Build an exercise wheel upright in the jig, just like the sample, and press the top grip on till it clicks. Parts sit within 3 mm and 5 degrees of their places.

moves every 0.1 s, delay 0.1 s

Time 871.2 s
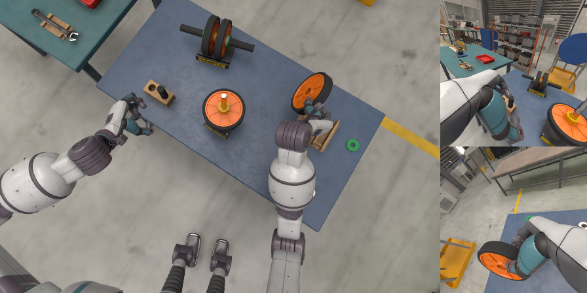C580 R582722328505556583581547464026t522532653i530578654m505578654e562750204 L441713314558579521534500406029t524476633i524408635m508446593e319688220

R472482513504492518500e505489516
R472484509504492517500e506491510
R471486504504492517500t502531490i499482494m501488496e504495506
R470486501504493518500e505496503
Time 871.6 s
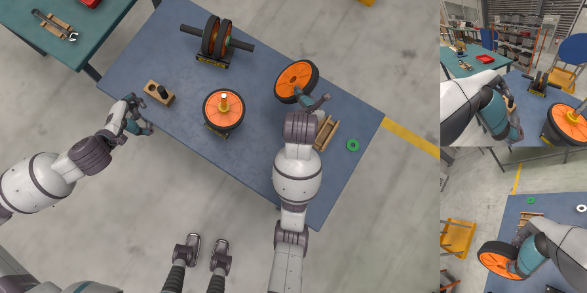C580 R569715334483550585570567475026t522532653i530578654m505578654e563746211 L441713314558579521534500406029t524476633i524408635m508446593e319688220

R470487496504493518500e504500499
R469488492504492518500e505501494
R469490487504492518500e497507491
R468490483504492518500e496509488
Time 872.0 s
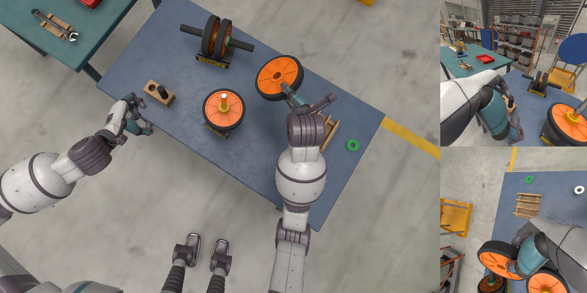C580 R555709334464539585553583484026t522532653i529579654m505578654e565745212 L441713314558579521534500406029t524476633i524408635m508446593e319688220

R467492479504492518500e498511483
R467492477505492518500e503511479
R467494475504493518500e502512477
R466494475504493518500e493514477
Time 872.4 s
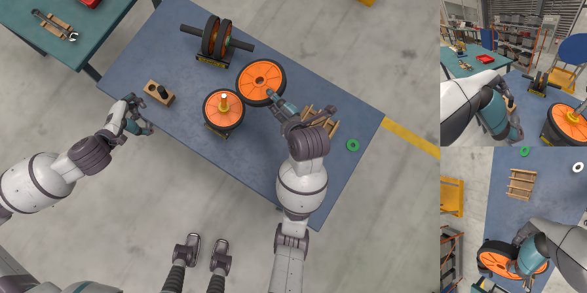C580 R541704326448523582532594494026t522532653i529579654m505578654e564748206 L441713314558579521534500406029t524476633i524408635m508446593e319688220

R465493476504492518500e496513476
R464495479504492517500e493513477
R463498489504493515500e492510484
R464499501503495512500e498504492
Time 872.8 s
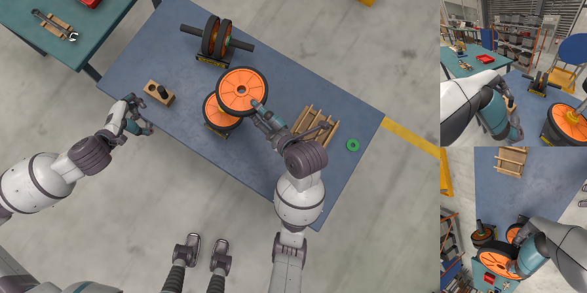C580 R527701316437506577509600500026t522532653i529579654m505578654e562753198 L441713314558579521534500406029t524476633i524408635m508446593e319688220

R472502509502497507500e502500499
R483503511t501531490
R492503507
hold
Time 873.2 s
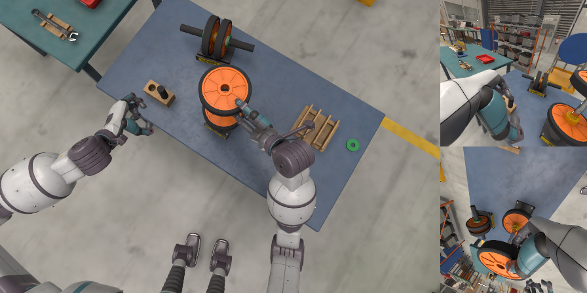C580 R515701318433497574498600503026t522532653i529579654m505578655e561754197 L441713314558579521534500406029t524476633i524408635m508446593e319688220

hold
hold
hold
hold
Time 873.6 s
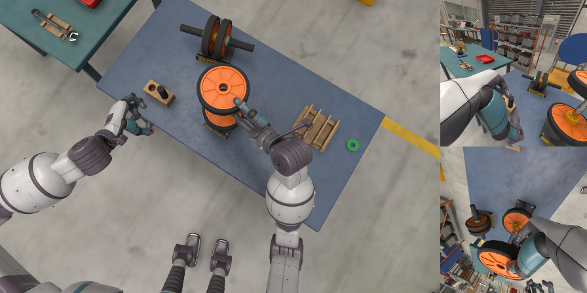C580 R514701319433497574498600503026t522532653i529579654m505578655e560754198 L441713314558579521534500406029t524476633i524408635m508446593e319688220

R501507499501500500500
R502513499502500499500
R502519498
R501518499501500499500
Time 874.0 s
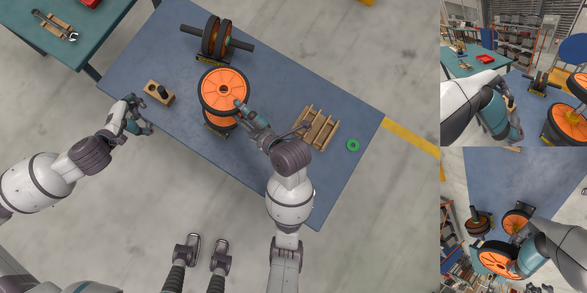C580 R515705319433497574499600504026t522532653i529579654m505578655e560755195 L441713314558579521534499406029t524476633i524408635m508446593e319688220

R501521499
R500520500500500499500
R500525500499500499500
R499530500497500498500
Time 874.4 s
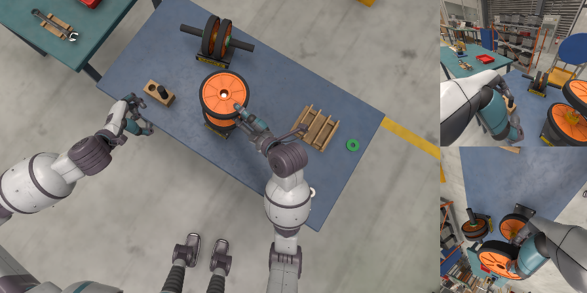C580 R515713319433498574501600503026t522532653i529579654m505578655e560757190 L441713314558579521534500406029t524476633i524408635m508446593e319688220

R500535500497501497500
R500534500497501497500e503503488
R500527500497500497500e504501491
R500516500
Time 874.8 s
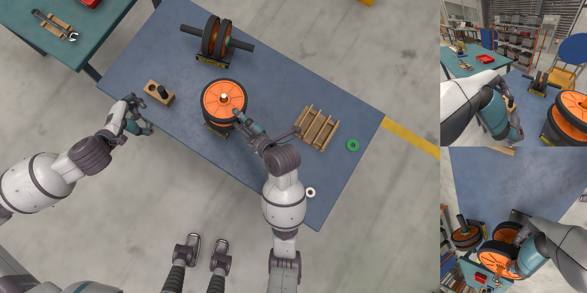C580 R515728319433504574505600498026t522532653i529579654m505578655e560759184 L441713314558579521534500406029t524476633i524408635m508446593e319688220

R500508500
R499504499499500500500
hold
Rt500530490m501487495
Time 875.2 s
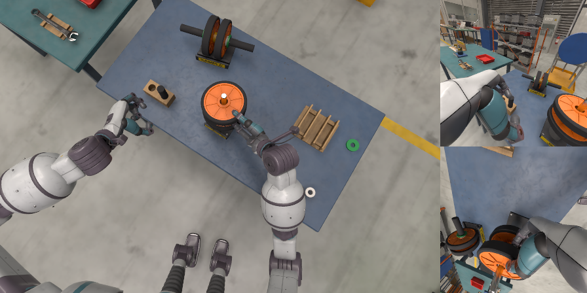C580 R515731319433507574506600497026t522532653i529579654m505578655e560759183 L441713314558579521534500406029t524476633i524408635m508446593e319688220

R500501500
R499503500
R499506500
R499507500
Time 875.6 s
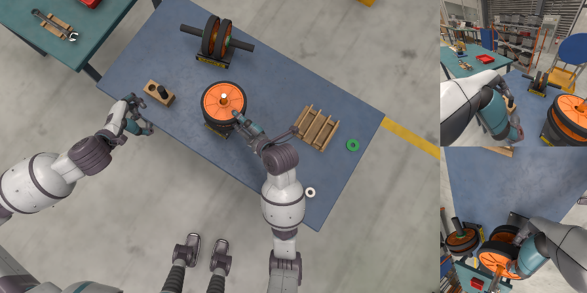C580 R515732319433507574507600496026t521532653i529578654m506578655e560759183 L441713314558579521534500406029t524476633i524408635m508446593e319688220

R500507500
R500504500
R500502500
hold
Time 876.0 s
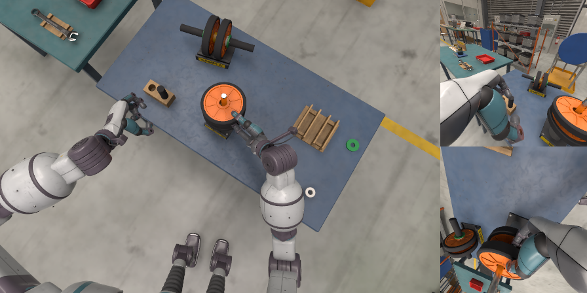C580 R515734319433507574506600496026t521532653i529578654m506578655e560760182 L441713314558579521534500406029t524476633i524408635m508446593e319688220

hold
Rt500516496i500491497m500493497
R500499500t501500500i500499500m500499500
R500498500t500499500i500501500m500501500
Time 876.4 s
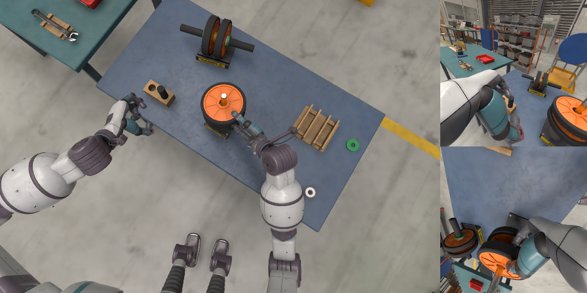C580 R515734319433507574507600496027t522531653i529578654m505578654e559760182 L441713314558579521534500406029t524476633i524408635m508446593e319688220

R501497499
Rt499500500i500501500m500501500
R502499498m500501500
R504501495t500496499i500504499m500505499
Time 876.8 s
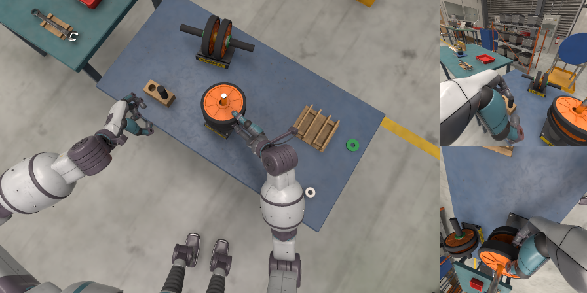C580 R515734319433507574506600497031t522530654i529581655m505581655e560760182 L441713314558579521534500406029t524476633i524408635m508446593e319688220

R507503492i500507499m500508499
R509505489t500499500i500507500m501508499
R510507488i500503500m501508500
R514506485
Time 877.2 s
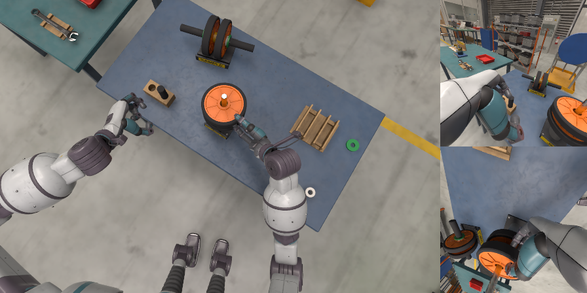C580 R518735315433507574506600497041t521527653i530589654m506588654e561760179 L441713314558579521534500406029t524476633i524408635m508446593e319688220

R518502481t500501500i500498500m500499500
R520496477m500497501
R520490478
R515489482
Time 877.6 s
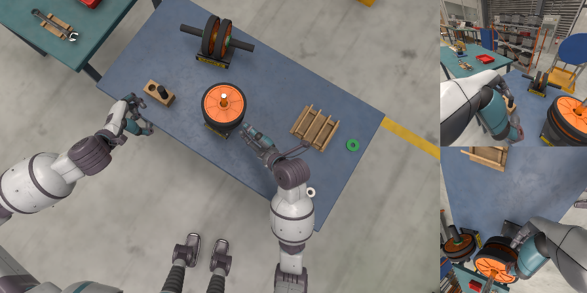C580 R525735307433506574506600497039t522528653i529587654m506589655e565760170 L441713314558579521534500406029t524476633i524408635m508446593e319688220

R510491489
R504496495
hold
R500500500
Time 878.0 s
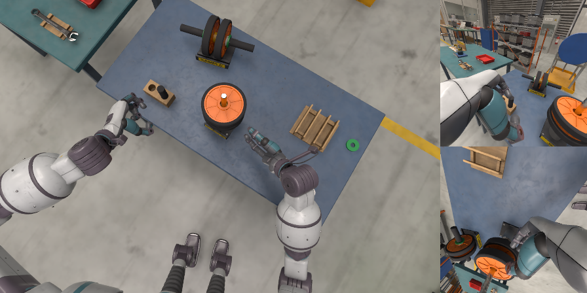C580 R529732303433506574506600497039t522528653i529587654m506588655e568760167 L441713314558579521534500406029t524476633i524408635m508446593e319688220

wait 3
Rt500499500i500503501m500499499
Rt500490502i499513503m500489493
Rt499476502i496523502m501476474
Rt500466500i493534498m502469453
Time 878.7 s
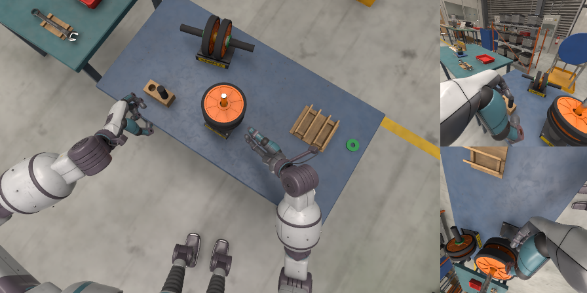C580 R529732303433506574506600497041t522526654i529591656m506585653e568760167 L441713314558579521534500406029t524476633i524408635m508446593e319688220

Rt501472498i494530496m502479450
Rt501479496i496518496m501493470
Ri498507498m501498488
Rm500500494
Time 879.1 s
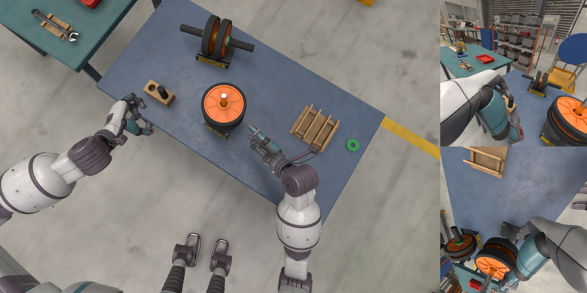C580 R529732303433506574506600497079t522492653i522628653m508555599e568760167 L441713314558579521534500406029t524476633i524408635m508446593e319688220

hold
R501500500500500499500t500507502i500492502
R505503496500500498500t500511502i500489502
R511507490500499496500t499513501i500490501e514496487
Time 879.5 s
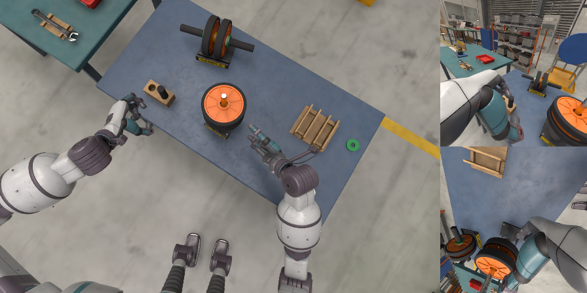C580 R529732303433507574507600497084t522487652i521628653m508555593e568760167 L441713314558579521534500406029t524476633i524408635m508446593e319688220

R521513481500498492500t499512500i500492500
R529517474500497488500t500510500i500492500
R535522469499497485500t500510500i500490500
R537523467499496484500t500509499i500489499
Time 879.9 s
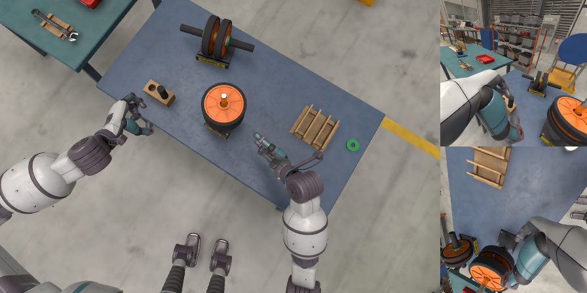C580 R536737296433514572517598497061t521503653i522614655m508555593e576757158 L441713314558579521534500406029t524476633i524408635m508446593e319688220

R537523467499496482500t500510493i500489493
R536524467498496481500t501511487i501489488
R534522468498496480500t502510484i502491484
R533521470499495481500t502505489i502497492
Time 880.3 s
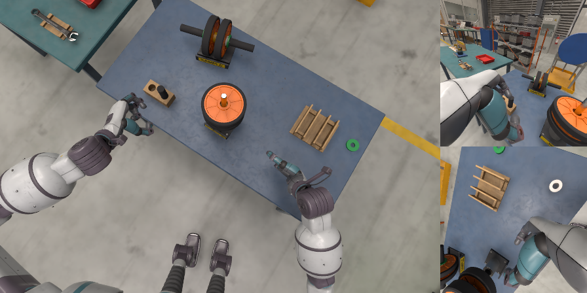C580 R552747283434532569541591497040t522517647i522599648m508555593e588751142 L441713314558579521534500406029t524476633i524408635m508446593e319688220

R531520472499495481500t501505492i501497493e525477466
R529519473499496481500i501498496e523476468
R528518474499496480500t500502497
R527517474499496480500t501500499i500499499
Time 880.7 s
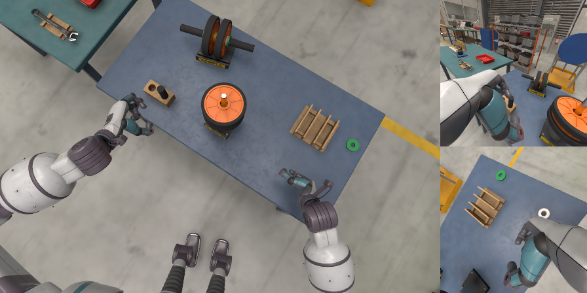C580 R565756270441550564564577500029t524524634i524593636m508555593e598741128 L441713314558579521534500406029t524476633i524408635m508446593e319688220

R525517475498496481500
R524517476498496481500t500499500
R524516478499496481500t499500500
R523516478499496480500e508481477
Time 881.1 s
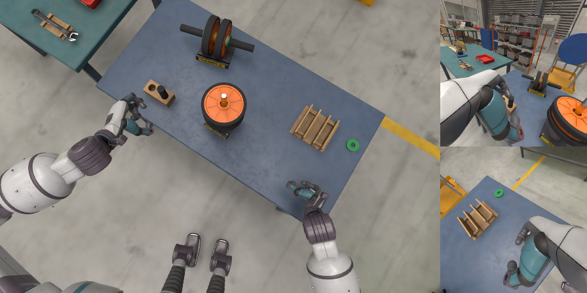C580 R576764260453565559583556503028t525525633i524592635m508555593e604733116 L441713314558579521534500406029t524476633i524408635m508446593e319688220

R522515478499496480500e507482478
R521515478499496480500e505483480
R520516479499497481500e502486480
R519515480499496481500
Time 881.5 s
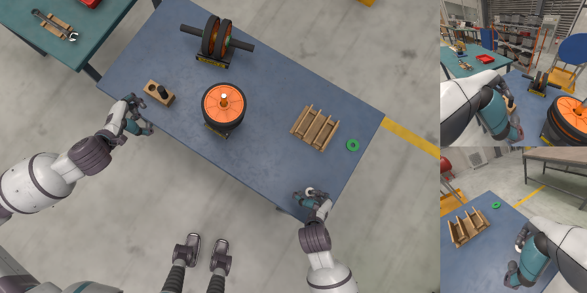C580 R586771251469577556595531509028t524525633i524592635m508555593e607725107 L441713314558579521534499406029t524476633i524408635m508446593e319688220

R517514481499496482500
R516512484499497484500
R512509488500498488500
R508507492500499492500
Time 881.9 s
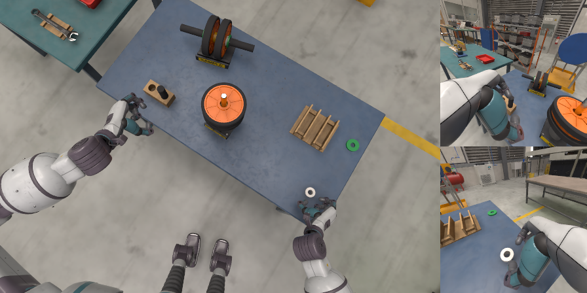C580 R594777243486583554599507514028t524525633i524592635m508555593e607720100 L441713314558579521534500406029t524476633i524408635m508446593e319688220

R504504496
R501501499500500498500e502499501
R500500500
R500500500500500500500
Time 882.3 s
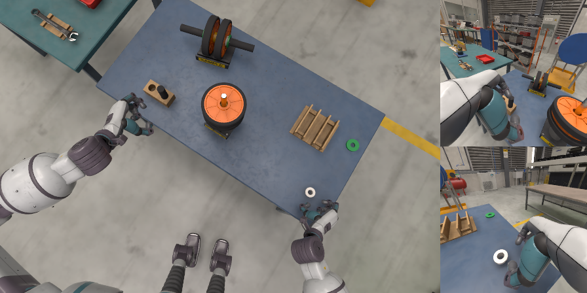C580 R597778241492584553599500515028t524525633i524592635m508555593e606720098 L441713314558579521534500406029t524476633i524408635m508446593e319688220

hold
hold
R499502506
R497504512
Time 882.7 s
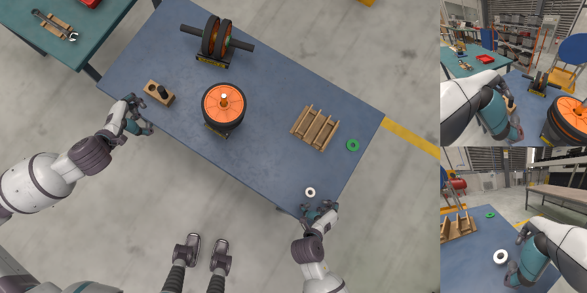C580 R597778241492584553599500515028t524525633i524592635m508555593e607719098 L441713314558579521534500406029t524476633i524408635m508446593e319688220

R496507519
R496508521
R497511518e495515517
R497512512e496511513
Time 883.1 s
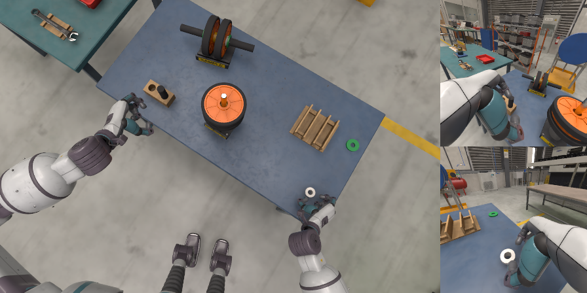C580 R595781248492584553599500515028t524525633i524592635m508555593e605726104 L441713314558579521534500406029t524476633i524408635m508446593e319688220

R498513506
R499511503
R500506501500500500500
R500502501
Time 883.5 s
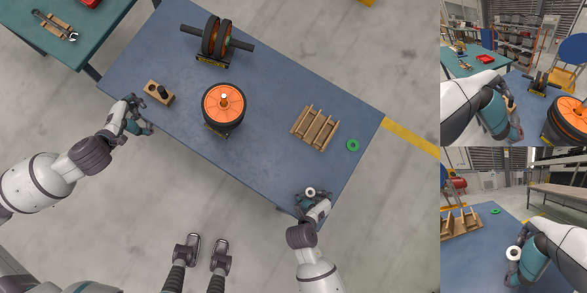C580 R595786251492584553599500515028t524525633i524592635m508555593e603730107 L441713314558579521534500406029t524476633i524408635m508446593e319688220

hold
Rt500502500i500498500
Rt500505500i500495500
hold
Rt500504500i500495500
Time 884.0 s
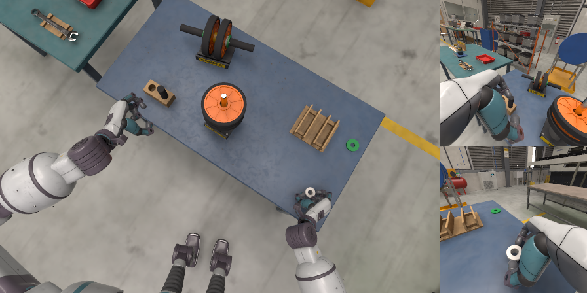C580 R594786251492584553599500515025t524526633i525590635m508555593e603730108 L441713314558579521534500406029t524476633i524408635m508446593e319688220

Rt500499500i500499500
Rt501503499i501495498m500500498
Rt501508497i502491496m500499496
Rt501513496i502487495
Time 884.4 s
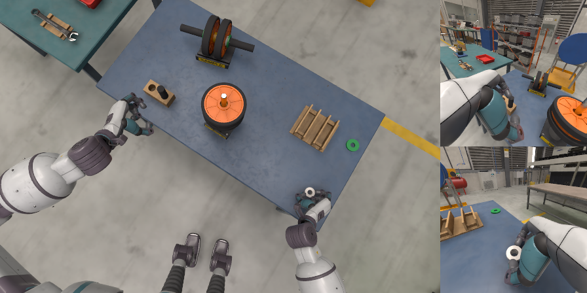C580 R595786251492584553599500515021t524529633i525586635m508555592e603730108 L441713314558579521534500406029t524476633i524408635m508446593e319688220

Rm500500496
Rt501514496i502487496m500500496
Rm500500496
Rt501514495m500500496
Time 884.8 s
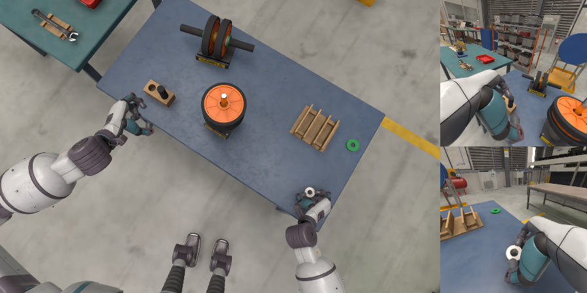C580 R594786251492584553599500515019t524530634i526584634m508554587e603730108 L441713314558579521534500406029t524476633i524408635m508446593e319688220

Rm500500496
hold
Rm500500496
hold
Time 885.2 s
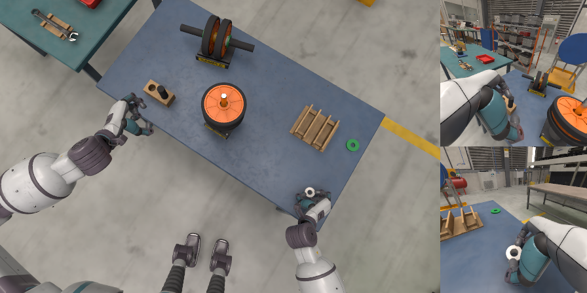C580 R594786251492584553599500515019t524530634i526584634m508554582e603730108 L441713314558579521534500406029t524476633i524408635m508446593e319688220

hold
R500497500m500501498
R500492500
R500485500
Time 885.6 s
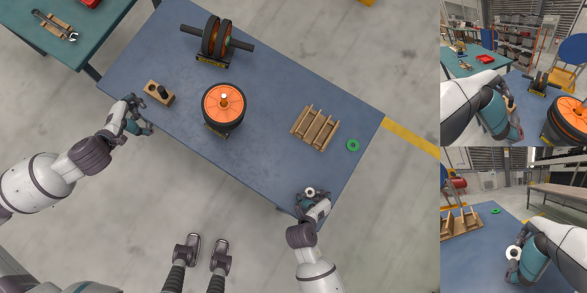C580 R594785251492584553599500515019t524530634i526584634m508555579e603730108 L441713314558579521534500406029t524476633i524408635m508446593e319688220

R500479501e509492502
R498470504500499500500e513490507
R494462511500497500500e515491513
R488460523499494500500e515498525
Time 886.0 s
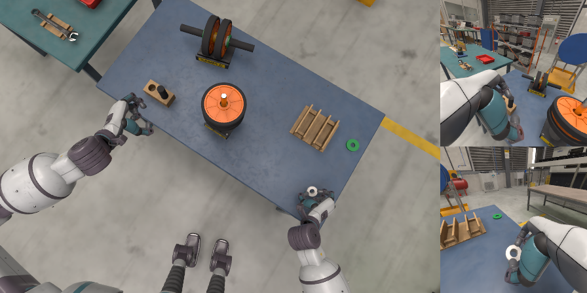C580 R594775252492584553599500516019t524530634i526583634m508555578e606727108 L441713314558579521534500406029t524476633i524408635m508446593e319688220

R483461534500492500500e514503537
R479465541500490500500e512507544
R477466543500489501500t501514493i501489497e509507547
R477466543500489501500e507507549
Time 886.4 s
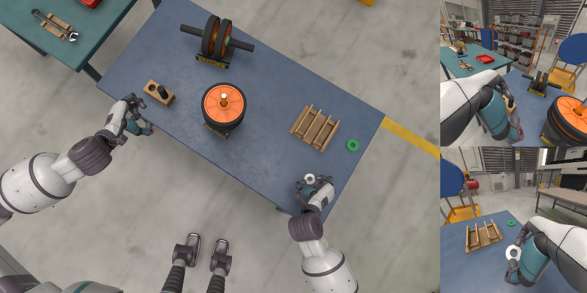C580 R586760266486584552596499527019t524530634i526583634m508555578e611728122 L441713314558579521534500406029t524476633i524408635m508446593e319688220

R476466543500489501500e504506550
R475468541500489500500e502506550
R472467540500489500500e499506550
R470470537500488500500e497506549
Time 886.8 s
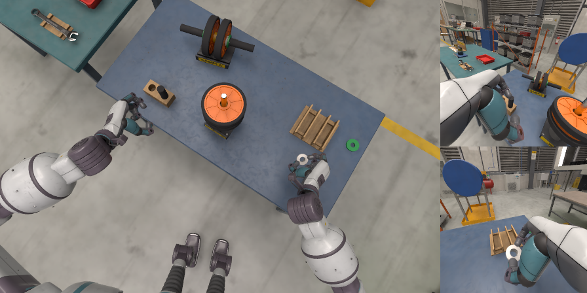C580 R576747283478585549591499542019t525530634i525584635m508555578e613731142 L441713314558579521534500406029t524476633i524408635m508446593e319688220

R468469535501488501500e495505548
R467471532500489501500e494503547
R465471531500489501500e491502547
R464472529500489500500e489501546
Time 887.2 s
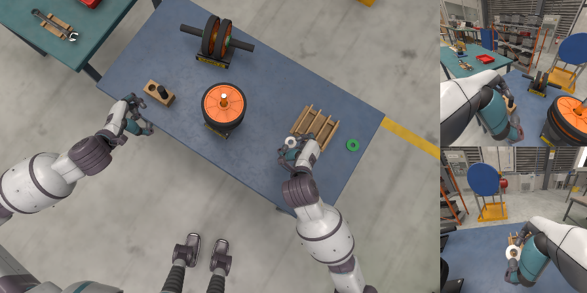C580 R562734297471585545583500555019t525531634i525584635m508555578e611733163 L441713314558579521534500406029t524476633i524408635m508446593e319689220

R463474527500489501500e488501545
R463474526501490501500e488499544
R463475525501490501500
R462475524501489500500
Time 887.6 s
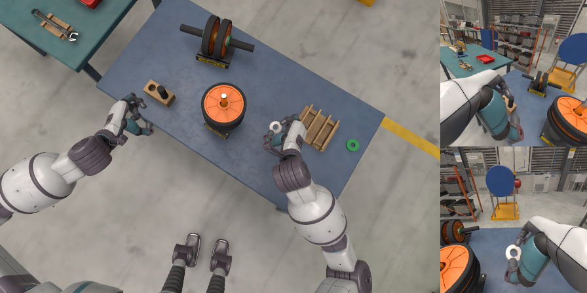C580 R547724308464584540574500567019t525531634i525584635m508555578e606733182 L441713314558579521534500406029t524476633i524408635m508446593e319688220

R462475523500489500500
R461476522500490500500
R461477521500491501500e482492540
R462479519500491501500
